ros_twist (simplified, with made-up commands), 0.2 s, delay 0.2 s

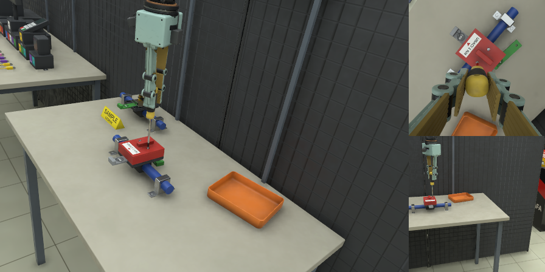R 890 -544 274, 0 0 -100, 86 51 0, 32. Base. Camera 367 -1287 651, 63 62 -47, 75 -65 16

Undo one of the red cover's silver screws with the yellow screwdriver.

twist: {linear: {x: -0.003, y: 0.001, z: -0.001}, angular: {x: 0.00, y: 0.00, z: -1.55}}
gripper: {position: 0.000}
cmd_vel: {linear: {x: 0.000, y: 0.000}, angular: {z: 0.00}}
